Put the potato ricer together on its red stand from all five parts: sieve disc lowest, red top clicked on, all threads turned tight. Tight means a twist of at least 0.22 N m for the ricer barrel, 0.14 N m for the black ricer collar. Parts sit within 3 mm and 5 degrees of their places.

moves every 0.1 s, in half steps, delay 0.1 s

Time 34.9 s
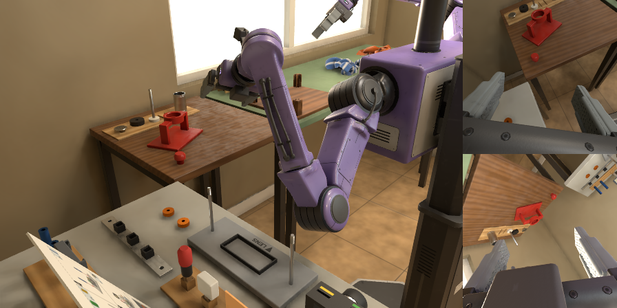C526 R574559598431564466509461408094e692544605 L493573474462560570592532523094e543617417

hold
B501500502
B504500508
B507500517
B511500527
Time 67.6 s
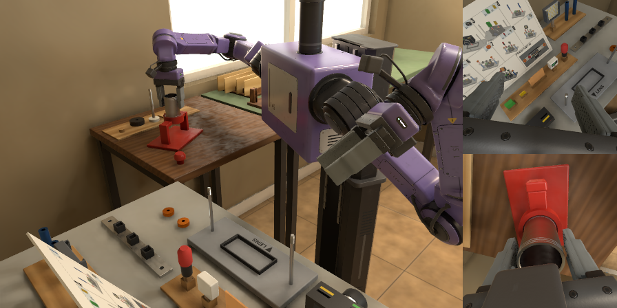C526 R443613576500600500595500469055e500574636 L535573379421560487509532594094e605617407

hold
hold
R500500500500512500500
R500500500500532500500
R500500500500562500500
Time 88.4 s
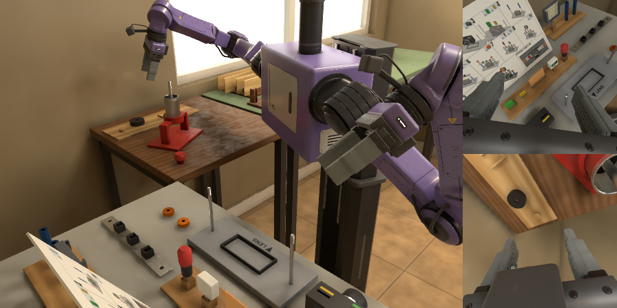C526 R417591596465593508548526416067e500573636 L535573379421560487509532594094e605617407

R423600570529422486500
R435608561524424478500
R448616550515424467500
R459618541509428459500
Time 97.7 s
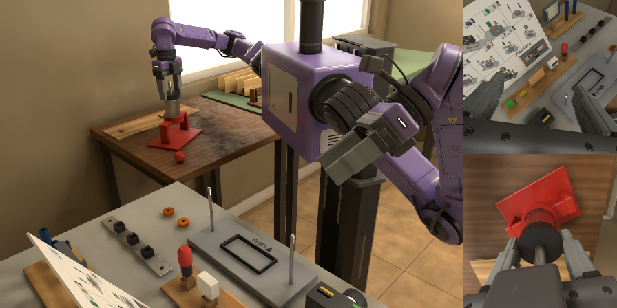C526 R444604576500600500429500430059e498571635 L535573379421560487509532594094e605617407

R500504500500636498500
R500504500500638498500
R500504500500638498500
R500504500500634498500
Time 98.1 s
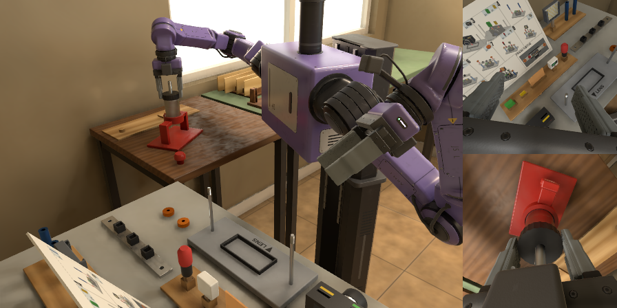C526 R443604576500600500401500514059e498571635 L535573379421560487509532594094e605617407

R500504500500614498500
R500504500500588498500
R500504500500552500500
R500504500500526500500
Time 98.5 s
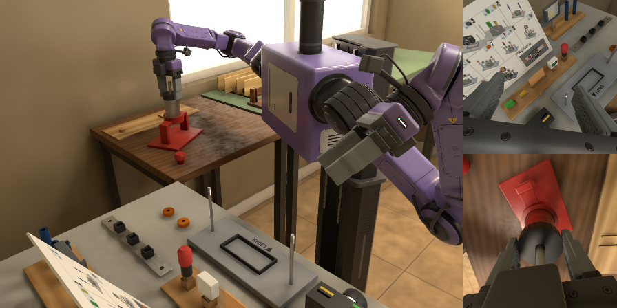C526 R443605576500600500422500563059e498571635 L535573379421560487509532594094e605617407

hold
hold
hold
R500504500500500498512
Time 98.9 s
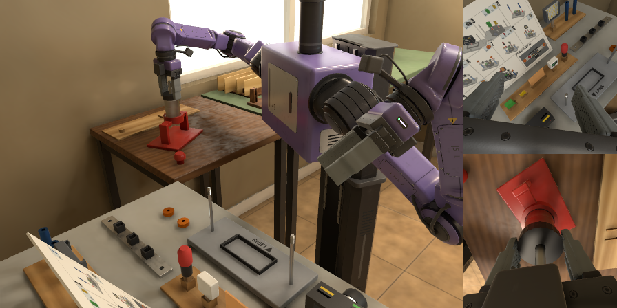C526 R443605576500600500427500568059e498571635 L535573379421560487509532594094e605617407

hold
hold
hold
R500500500498488500500
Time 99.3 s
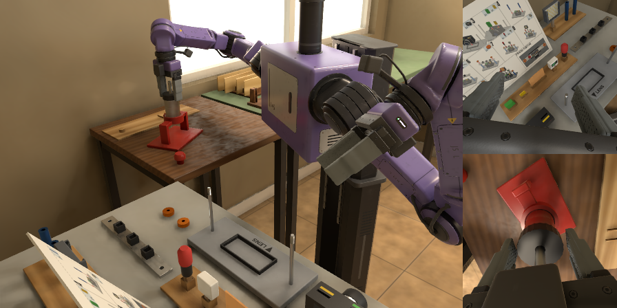C526 R443605576501600500427500568071e498571635 L534573379421560487509532594094e605617407

R500500500498468500500
R500500502498436500500
R502500502500406502500
R502500500500384502500
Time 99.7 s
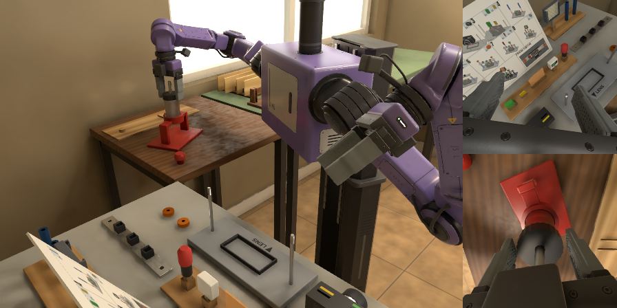C526 R443605576501600499413501549071e499572635 L534573379421560487509532594094e605617407

R502500500500372500500
R500498500500370500500
R498498500500368500500
R498498500500370500500
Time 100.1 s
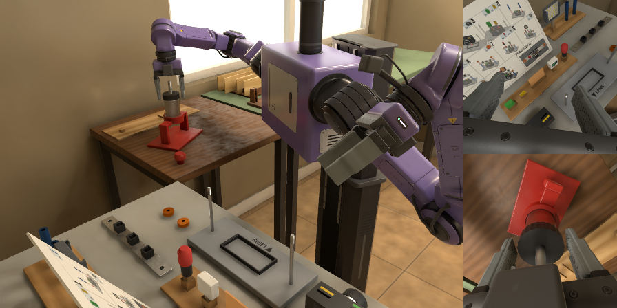C526 R444605576500600500406500467071e499572636 L534573379421560487509532594094e605617407

R500500500500370500500
R502500500500370500500
R500500500500368500500
R500498500498368500500
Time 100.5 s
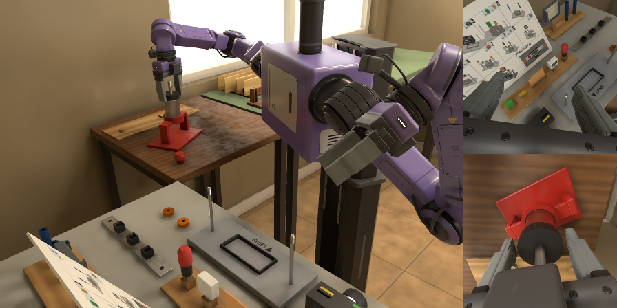C526 R444605576501600500456500410071e499571635 L535573379421560487509532594094e605617407

R500498500498370500500
R500500500498370500500
R500500500500370502500
R500500500500370502500
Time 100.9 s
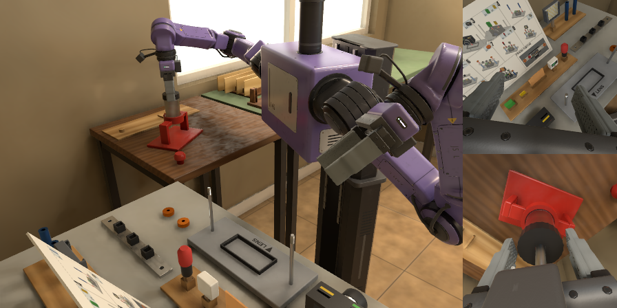C526 R444605576501600500533500405071e499571635 L535573379421560487509532594094e605617407

R500498500500370500500
R500500500500370500500
R500500500500368500500
R500500500500380500500
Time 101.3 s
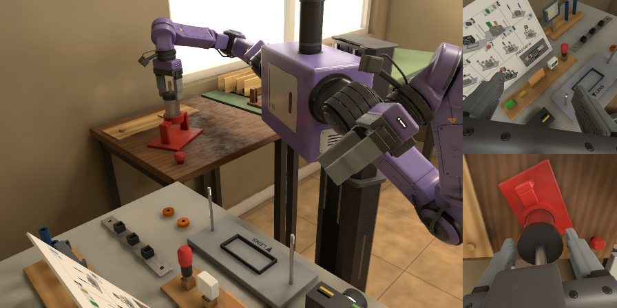C526 R444605576500600500585500447071e499571635 L535573379421560487509532594094e605617407

R500500500500402500500
R500498500500434500500
R500500500500464500500
hold
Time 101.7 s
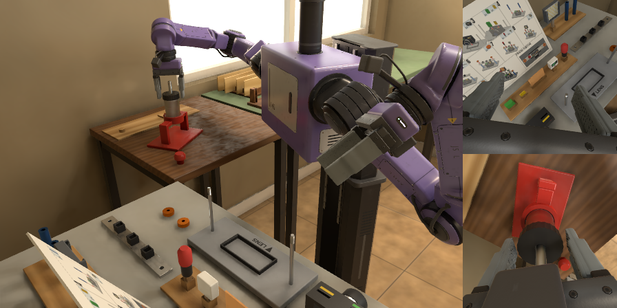C526 R444605576500600500600500502071e499571635 L535573379421560487509532594094e605617407

hold
hold
R500500500500502500481
hold
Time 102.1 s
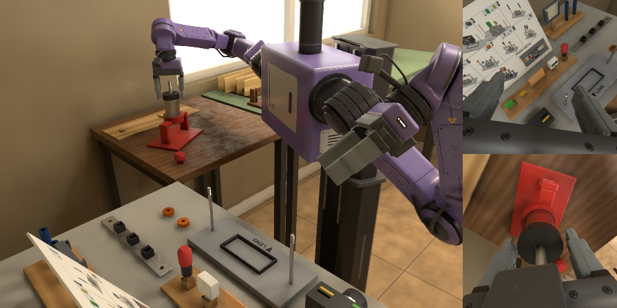C526 R444605576500600500600500504070e499571635 L535573379421560487509532594094e605617407

hold
hold
R500500500500504500500
R500500500500522500504
R500500500500546500500
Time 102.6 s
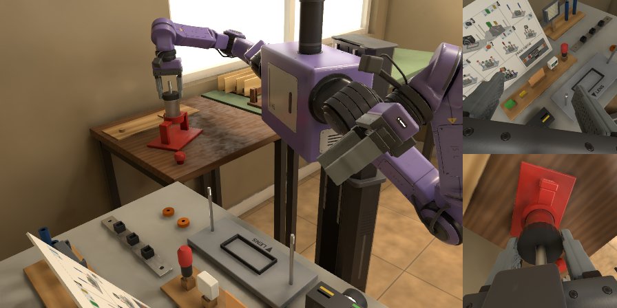C526 R444605576500600500600500500059e499571635 L535573379421560487509532594094e605617407

R500500500500580500500
R500500500500606500500
R500500500500624500500
R500500500500630500500
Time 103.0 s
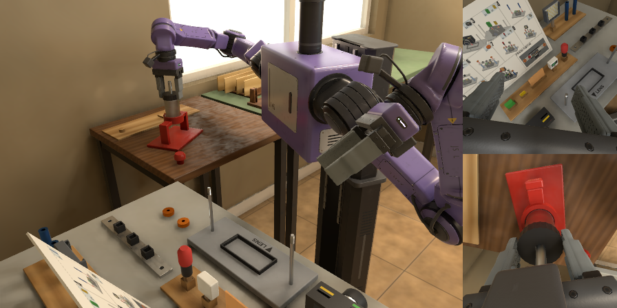C526 R444605576500600500585500447059e499571635 L535573379421560487509532594094e605617407

R500500500500630500500
R500500500500630500500
R500500500500630500500
R500500500500632500500
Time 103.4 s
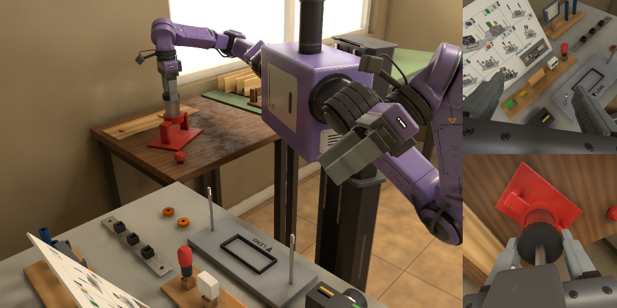C526 R444605576500600500532500405059e499571635 L535573379421560487509532594094e605617407

R500500500500632500500
R500500500500632500500
R500500500500630500500
R500500500500630500500
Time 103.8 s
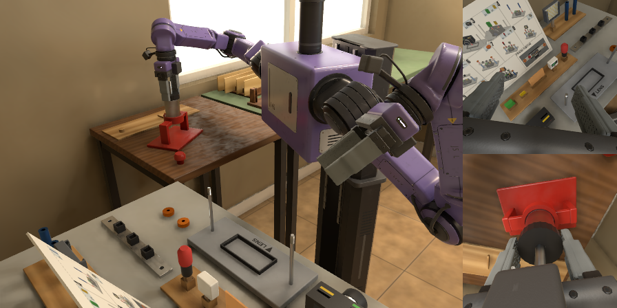C526 R444605576500600500447500415059e499571635 L535573379421560487509532594094e605617407

R500500500500630500500
R500500500500630500500
R500500500500630500500
R500500500500632500500
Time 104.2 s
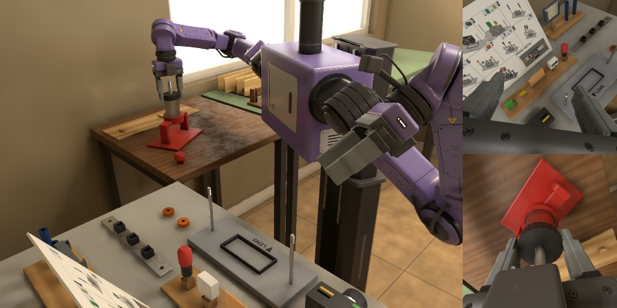C526 R444605576500600500403500477059e499572636 L535573379421560487509532594094e605617407

R500500500500632500500
R500500500500628500500
R500500500500608500500
R500500500500584500500
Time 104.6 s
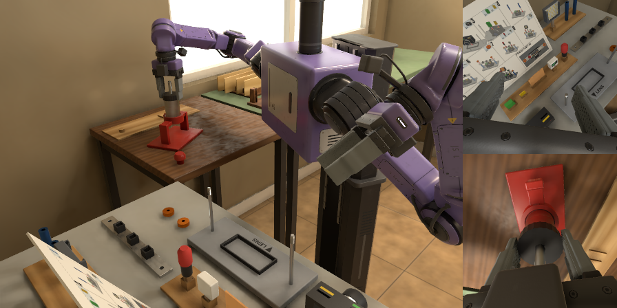C526 R443605576500600500414500550059e499572636 L535573379421560487509532594094e605617407

R500500500500550500500
hold
hold
hold
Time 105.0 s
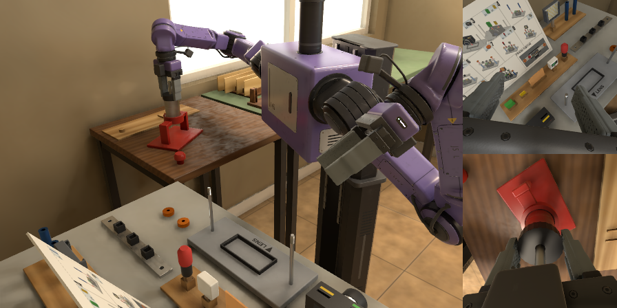C526 R443605576500600500427500568059e499572636 L535573379421560487509532594094e605617407

R500500500500500500512
hold
hold
hold
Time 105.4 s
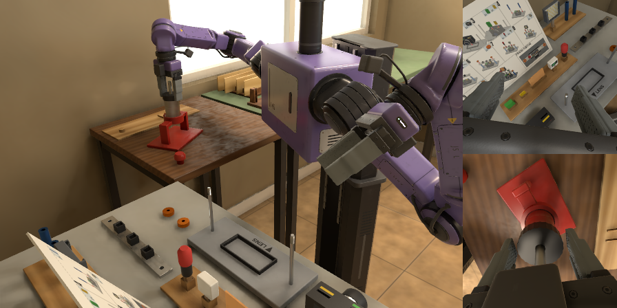C526 R443605576500600500427500568071e499572636 L535573379421560487509532594094e605617407

R500500500500496500500
R500500500500478500500
R500500500500454500500
R500500500500420500500
R500498500500394500500
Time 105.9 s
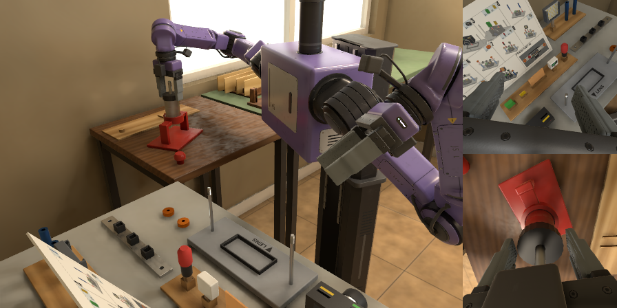C526 R443605576500600500417500555071e499572636 L535573379421560487509532594094e605617407

R500498500500376500500
R500500500500370500500
R500500500500368500500
R500500500500370500500
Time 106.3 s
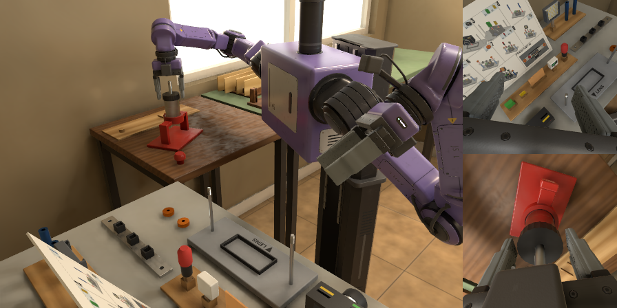C526 R443605576500600500401500486071e499571635 L535573379421560487509532594094e605617407

R500500500500370500500
R500500500500370500500
R500500502500368500500
R500500502500370500500
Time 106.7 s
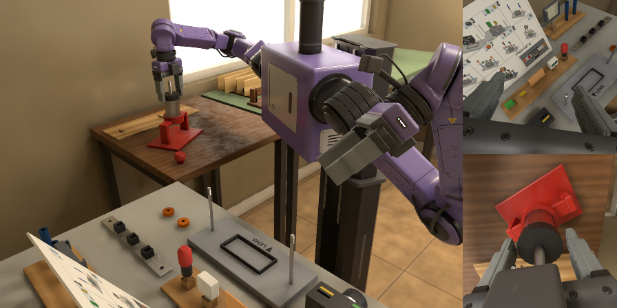C526 R443605576500600500440500420071e499571635 L535573379421560487509532594094e605617407

R500500500500370500500
R502500500500370500500
R500500500498368500500
R500500500498368500500
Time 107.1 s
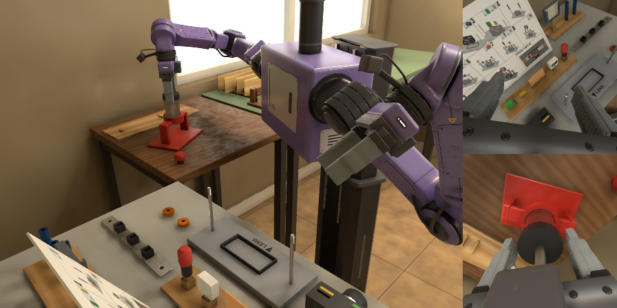C526 R444605576500600500523500403071e499571635 L534573379421560487509532594094e605617407

R500500500498370500500
R500500500500370500500
R500500500500370500500
R500500500500372500500
